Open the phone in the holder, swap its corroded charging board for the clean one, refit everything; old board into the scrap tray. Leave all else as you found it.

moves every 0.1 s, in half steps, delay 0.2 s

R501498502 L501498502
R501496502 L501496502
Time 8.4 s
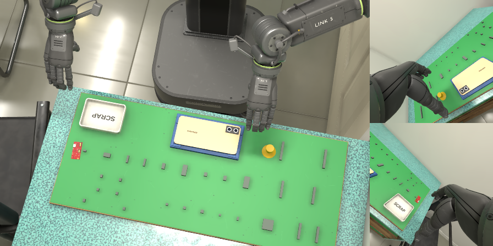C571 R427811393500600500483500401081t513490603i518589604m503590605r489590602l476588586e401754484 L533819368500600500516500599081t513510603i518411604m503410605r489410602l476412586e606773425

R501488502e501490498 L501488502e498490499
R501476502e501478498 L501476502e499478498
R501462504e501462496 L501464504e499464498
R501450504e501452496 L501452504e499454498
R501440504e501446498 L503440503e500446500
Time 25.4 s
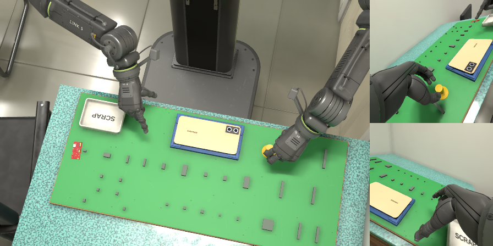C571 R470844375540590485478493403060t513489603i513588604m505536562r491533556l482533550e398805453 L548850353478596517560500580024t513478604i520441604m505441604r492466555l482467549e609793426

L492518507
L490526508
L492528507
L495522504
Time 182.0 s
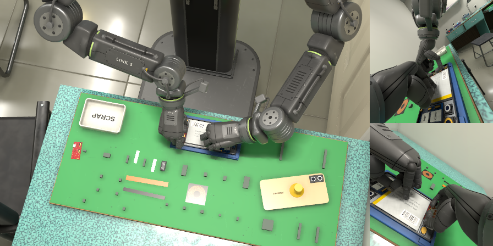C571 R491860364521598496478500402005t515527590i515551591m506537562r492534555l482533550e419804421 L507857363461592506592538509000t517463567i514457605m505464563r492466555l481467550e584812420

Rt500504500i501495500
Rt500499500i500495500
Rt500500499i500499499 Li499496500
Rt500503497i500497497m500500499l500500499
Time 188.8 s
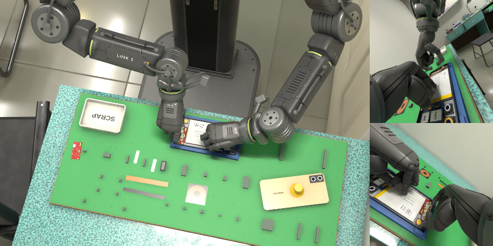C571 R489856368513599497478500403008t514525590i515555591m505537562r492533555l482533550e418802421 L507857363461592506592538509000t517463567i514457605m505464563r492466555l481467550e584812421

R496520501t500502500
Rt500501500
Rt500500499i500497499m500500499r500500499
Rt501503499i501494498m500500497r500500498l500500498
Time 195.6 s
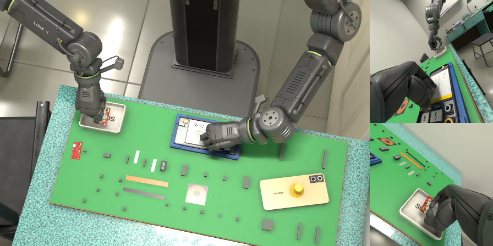C571 R438855381514599503479506402000t515530590i515547592m505538553r491536547l482535543e381783446 L507857363461592506592539509000t517463567i514457605m505464563r492466555l481467550e584812421

hold
hold
R502498499
hold
hold
R502500499
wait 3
R501516502499502498500
R501532502
R501538502
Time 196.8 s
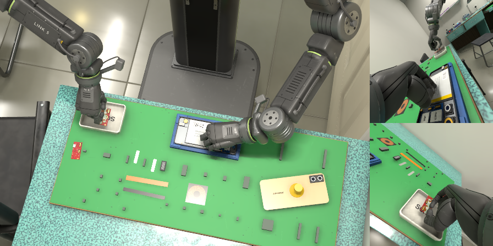C571 R439855380514599503479506402000t515530590i515547592m505538553r491536547l482535543e382783446 L507857363461592506592539509000t517463567i514457605m505464563r492466555l481467550e584812421

R501532502
R501520502
hold
hold
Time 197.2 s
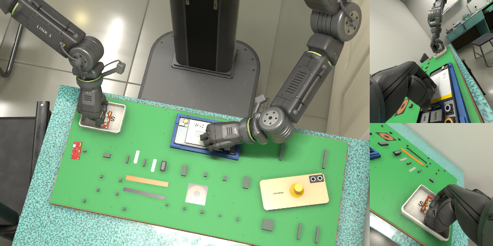C571 R439861380514599503479506403000t515530590i515547592m505538553r491536547l482535543e383786446 L507857363461592506592539509000t517463567i514457605m505464563r492466555l481467550e584812421

hold
Rt500505498i501495497
Rt500502499i500498499
Rt500499500i500501500
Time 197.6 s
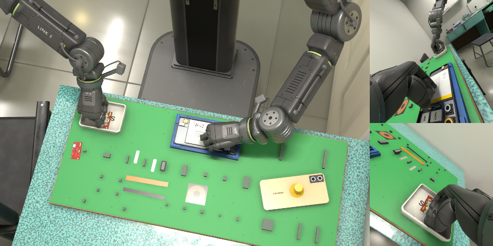C571 R439861381514599503479506403000t515530590i515547592m505538553r491536547l482535543e383786446 L507857363461592506592539509000t517463567i514457605m505464563r492466555l481467550e584812421

Rt500498500i500502500
Rt500497500i500503500
Rt500497500i499503500
Rt500494500i499507500m500500501r500499501l500500501
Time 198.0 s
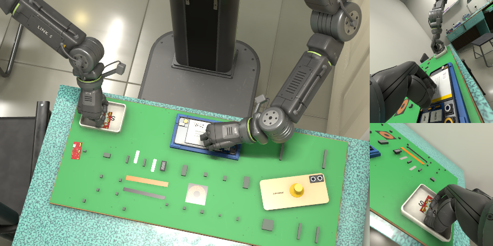C571 R439861381514599503479506403002t515528590i515549592m505538553r491536547l482535543e383786446 L507857363461592506592539509000t517463567i514457605m505464563r492466555l481467550e584812421

Rt499490501i498511500m500499505r500498503l501498502
Rt499490501i499510499m500500505r500499505l500499504
Rt499488502i499511500m500500505r500499503l500499503
Rt499488501i499511500m500500505r500500502
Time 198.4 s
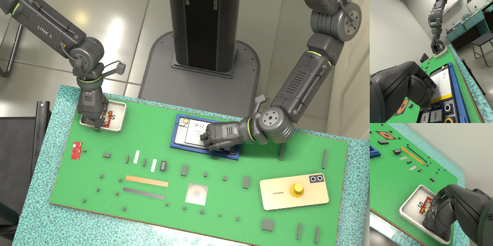C571 R439861380514599503479506402008t515525590i515553591m505537557r491534550l482533545e383786446 L507857363461592506592539509000t517463567i514457605m505464563r492466555l481467550e584812421

Rt498487501i498512501r500500502l500500503
Rt498488500i498512501
R498502501t499495501i499507502m500500502r500500504l501500503
R498496501t500500501i499503502 Li500498500
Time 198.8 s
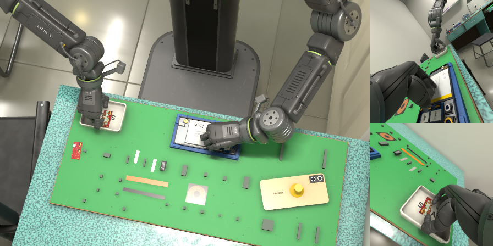C571 R439860381515599503479506403018t514517590i514558590m505537561r491534552l482533548e383786446 L507857363461592506592539509000t517463567i514457605m505464563r492466555l481467550e584812421

R500476500t500502500 Li500498500
R500458500t500503500i500500501 Li500498500
R500458500t500501499i500498499
Rt500503499i501495498m500500498r500500499l500500499
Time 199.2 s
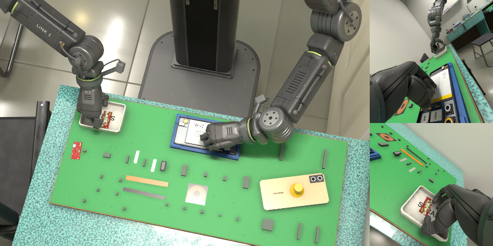C571 R439857381514599503479506403020t514516591i514561592m505537563r491534556l482533550e382785447 L507857363461592506592539509000t517463567i514458605m505464563r492466555l481467550e584812421

Rt500501500i500500499m500500499r500499500l500499500
Ri500501501r500499500
Rm500500501r500500501
Ri500501501r500501500
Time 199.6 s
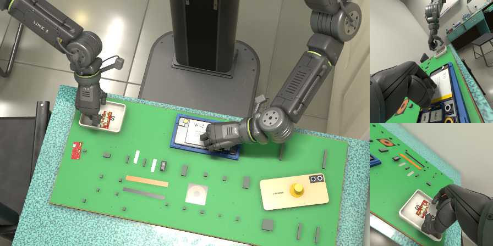C571 R439854381514599503479506403017t514518590i514560591m505537562r492533555l482532550e381783447 L507857363461592506592539509000t517463567i514457605m505464563r492466555l481467550e584812421

R496494495
R487482483497498499500 Li499497500
R470478464496496500500
R449482442496492501500
R434492426494490502500e492472479 Li499498500
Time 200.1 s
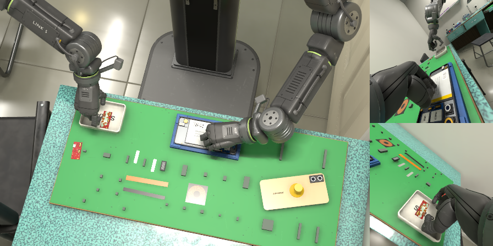C571 R437853379515599503479506402018t513518590i514560592m505537562r492534555l482532550e381782447 L507857363461592506592539509000t517463567i514457605m505464563r492466555l481467550e584812421

R427496418494488502500 Li499498500
R431506423492490501500
R442518436494492500500
R460534457
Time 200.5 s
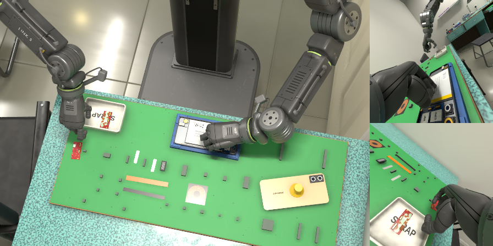C571 R428851369514599501484503401018t513518590i514560592m505537562r492534555l482532550e380778444 L507857363461592506592539509000t517463567i514457605m505464563r492466555l481467550e584812421

R481542477496498501500 Li499497500
R493536492 Li499497500
R499522498 Li499497500
Li499497500
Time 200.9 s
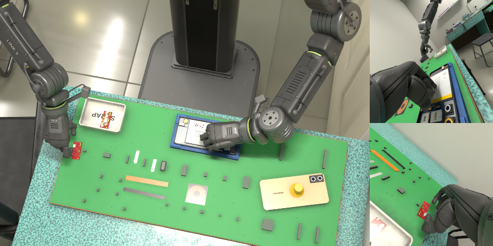C571 R420857359514599499488500401018t513518590i514560592m505537562r492534555l482532550e382780441 L507857363461592506592538509000t517463567i514457605m505464563r492466555l481467550e584812421

Li499497500
R501500502 Li499497500
Li499497500
Li499497500
Li499497500
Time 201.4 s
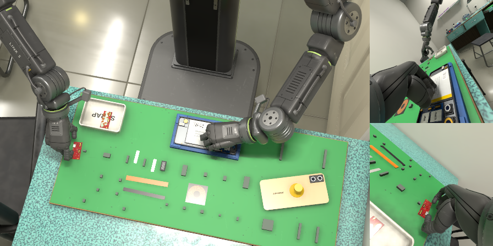C571 R420859359513599498488500401018t513518590i514560592m505537562r492534555l482532550e382781441 L507857363461592506592539509000t517463567i514457605m505464563r492466555l481467550e584812421

R506506500 Li499497500
R518516497503498501500 Li499497500
R523524498 Li499497500
R519526499 Li499497500
R511522500 Li499497500
hold
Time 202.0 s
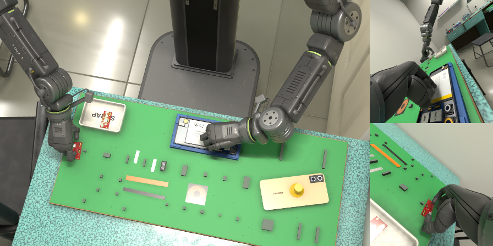C571 R423861359513599499489501401018t513518590i514560592m505537562r492534555l482532550e384783439 L507857363461592506592538509000t517463567i514457605m505464563r492466555l481467550e584812421

hold
hold
Rt501503500i500498500
Rt501505500i500495500
Li499498500
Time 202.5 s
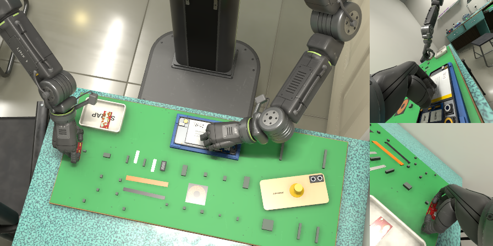C571 R423863359513599499489501401017t514518590i514560591m505537562r492534555l482532550e385784439 L507857363461592506592539509000t517463567i514457605m505464563r492466555l481467550e584812421

Rt500499500i501496501
Rt500501499i500499500
Rt500504498i501496498m500500498r500500498l500501499
Rt500508498i500495498m500500497l501500498
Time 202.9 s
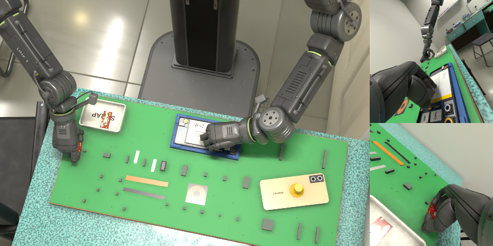C571 R423863359513599499489501401015t514519591i515556591m505537562r492534555l482532550e385784439 L507857363461592506592539509000t517463567i514457605m505464563r492466555l481467550e584812421

Rr500500497
Rt501508498i501493498m500500497l501500498
Rm500500497r500500498l501500498
Rt501508497r500500498
Rm500500497r500500498l500500498
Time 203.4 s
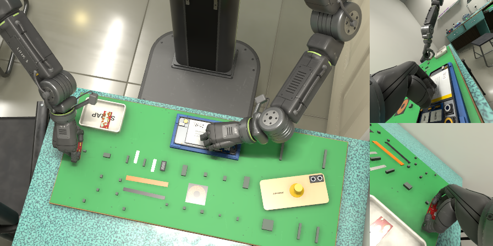C571 R423863359513599499489501401015t514520591i514557591m505537559r492534553l483532548e385784439 L507857363461592506592539509000t517463567i514457605m505464563r492466555l481467550e584812421

hold
Rm500500498r500500498l500500498
Rm500500498r500500498
R500498500
R500488500
R503468501m500501499r500501499l500501499
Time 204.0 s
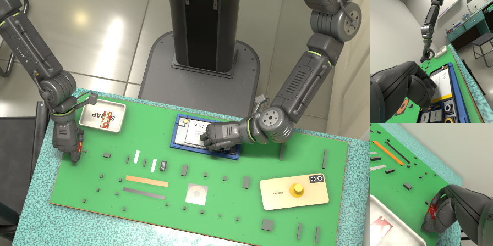C571 R423863359513599499489501401015t514520591i514557591m505537555r492534550l482533545e385784439 L507857363461592506592539509000t517463567i514457605m505464563r492466555l481467550e584812421

R509442501e482468503
R534432504
R572442509504502499500
R610464514506504500500r499501499l500501499
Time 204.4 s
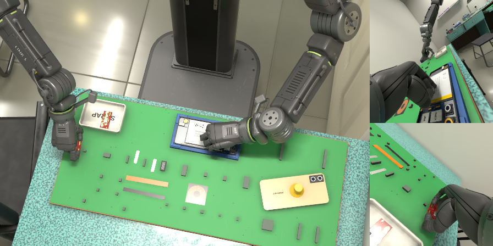C571 R424857359513599499488500401015t514520591i514558592m505538553r492534548l482534544e382780439 L507857363461592506592539509000t517463567i514457605m505464563r492466555l481467550e584812421

R632482517508506499500
R639494517508506499500e555542447 Li499497500
R639498517507506497500e564544442
R639500518507506497500e572544441
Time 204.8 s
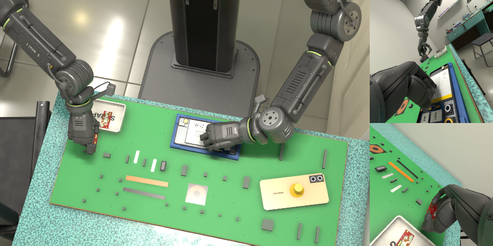C571 R442851361513599502486504401015t514520591i514558592m505538553r491535548l482534543e388785433 L507857363461592506592538509000t517463567i514457605m505464563r492466555l481467550e584812421

R639500518508506499500e581546442
R641500518508506499500e590544445
R639500518508506499500e600542448
R633502519506506498500e600538454
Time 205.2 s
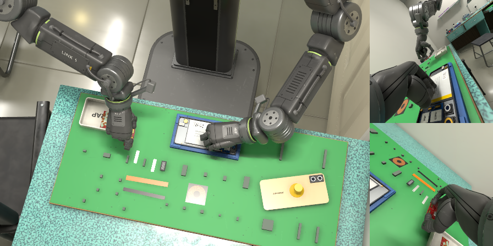C571 R465851364514599506482509402015t514520591i514558592m505538553r491535547l482535543e401792423 L507857363461592506592538509000t517463567i514457605m505464563r492466555l481467550e584812421

R621506517506506498500e597534462
R594518512e581528476
R559534508e557524492
R527538505502502499500e532516501
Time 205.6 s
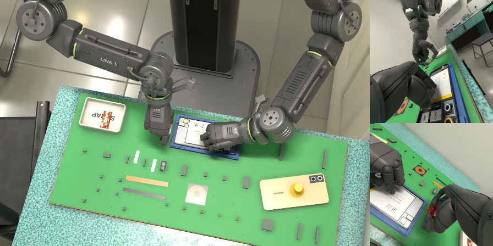C571 R487852367515598509479513403015t514520591i514558592m505538553r491535547l482535543e417798416 L507857363461592506592539509000t517463567i514457605m505464563r492466555l481467550e584812421

R508528504 Li500499500
hold
Li500499500
hold
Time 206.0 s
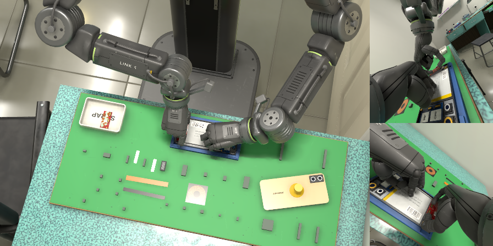C571 R493858368516598510478514403015t514520591i514558592m505538553r491535547l482535543e422801417 L507857363461592506592539509000t517463567i514457605m505464563r492466555l481467550e584812421

hold
hold
Li499499500
R496500501
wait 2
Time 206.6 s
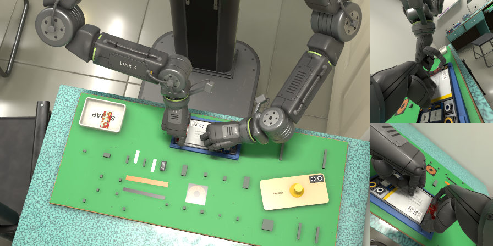C571 R493858368516598510478514403015t514520591i514558592m505538553r491535547l482535543e421801417 L507857363461592506592539509000t517463567i514457605m505464563r492466555l481467550e584812421

Rt500507498i501492496r500501499l500501500
hold
hold
R499504503
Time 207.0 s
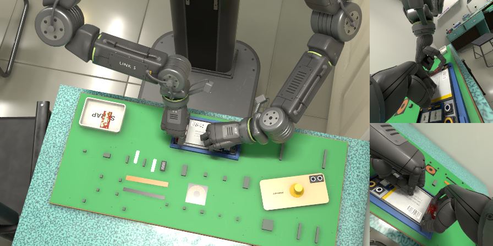C571 R492858368516598510478514403015t514520591i514557592m505538553r491536547l482535543e421801417 L507857363461592506592539509000t517463567i514457605m505464563r492466555l481467550e584812421

R499508503
R499508503
hold
Li500500499
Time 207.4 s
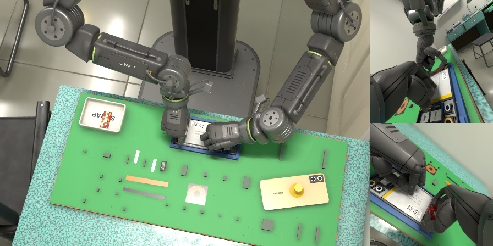C571 R492859368516598510478514403015t514520591i514557591m505538553r491536547l481536543e421801417 L507857363461592506592539509000t517463567i514457605m505464563r492466555l481467550e584812421

Li500500499
Li500500499
hold
R498500501
R497502499
R499502496498498501500
R498502494
R497500493
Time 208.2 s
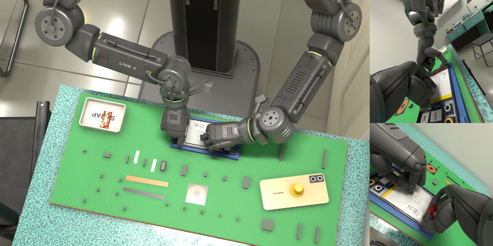C571 R492859368516598510478514403015t514520591i514557591m505538553r491536547l481536543e421801417 L507857363461592506592539509000t517463567i514457605m505464563r492466555l481467550e584812421

R497500493498500501500
R498500494496500500500
R499502496494500500500
R497502497490500502500i501494498
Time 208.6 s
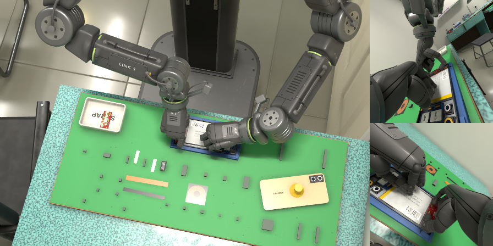C571 R492859367515598509479512403015t514519592i514556591m505538553r491536547l481536543e421801417 L507857363461592506592539509000t517463567i514457605m505464563r492466555l481467550e584812421

R497504499486500503500
R498504501486500503500
R497504503486498503500
R497504503490498502500
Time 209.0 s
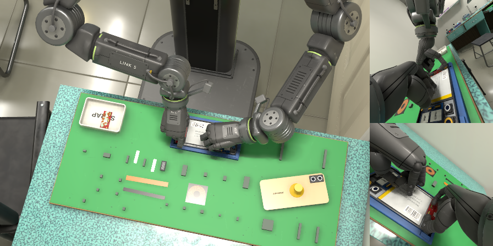C571 R492860367514599503479506402016t514519592i515556591m505538553r491536547l481536543e421801418 L507857363461592506592539509000t517463567i514457605m505464563r492466555l481467550e584812421

hold
R498504501
R498504501498500501500
hold
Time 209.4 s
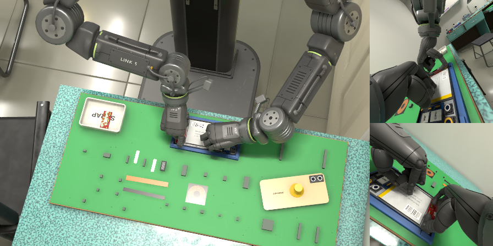C571 R492860367514599498480501402015t515519591i514556591m505538553r491536547l481536543e421802419 L507857363461592506592539509000t517463567i514457605m505464563r492466555l481467550e584812421

hold
R498504501500502500500
R498504501500504500500
R498504501500506500500
hold
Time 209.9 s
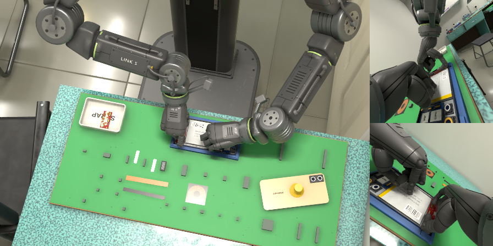C571 R492860367513599498479501402015t515519591i514557591m505538553r491536547l481536543e421802419 L507857363461592506592539509000t517463567i514457605m505464563r492466555l481467550e584812420

R498502501500504500500
Li500500499
hold
hold
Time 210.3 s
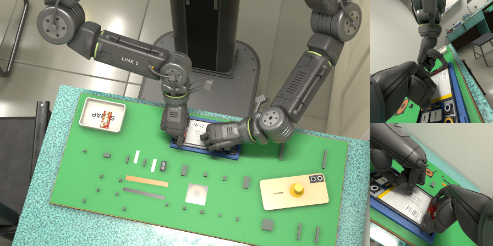C571 R492860367513599498477501403015t515519591i515557591m505538553r491536547l481536543e422803419 L507857363461592506592539509000t517463567i514457605m505464563r492466555l481467550e584812420

R500500500 Li500500499
Li500500499
Li500500499
hold
Rt500505498i501496499
R498500501t500501500i500499500
Rt500499500i500501500
Rt500498500i500502500
Rt499497500i499503500
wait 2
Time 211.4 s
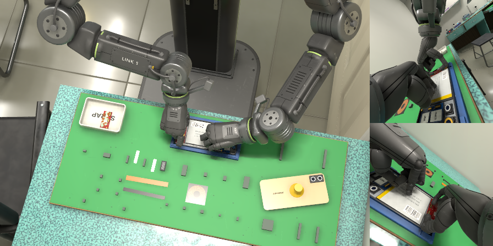C571 R491860367513599497476501403017t515518591i515558591m505538553r491536547l481536543e421803419 L507857363461592506592539509000t517463567i514457605m505464563r492466555l481467550e584812421

Ri500501500
Rt499499500i500501500
R500498500
R500494500t499499500
R500486500t499499500
R494480502t499500500m500500501r500499501l500499501
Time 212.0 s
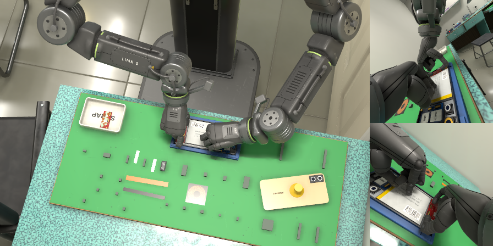C571 R491860367513599498476501403020t514516591i514560591m505538553r491536547l481536543e421803419 L507857363461592506592539509000t517463567i514457605m505464563r492466555l481467550e584812421

R479474506t500501499i500501500m500499504l501498502
R470476507t500502499m500498506r500498505l501497504
R475484507m500499506r500499503l501499505
Rm500500505r500499506l500499503
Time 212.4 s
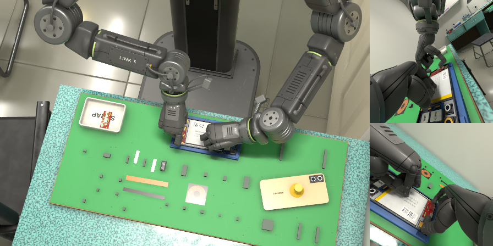C571 R490856367513599497476501403020t514516591i514560591m505537555r491535548l482534544e420802419 L507857363461592506592539509000t517463567i514457605m505464563r492466555l481467550e584812421

Rl500499502
Rm500500502r500500504l500500501
Rr500500502l501500501
R500500500l501500501
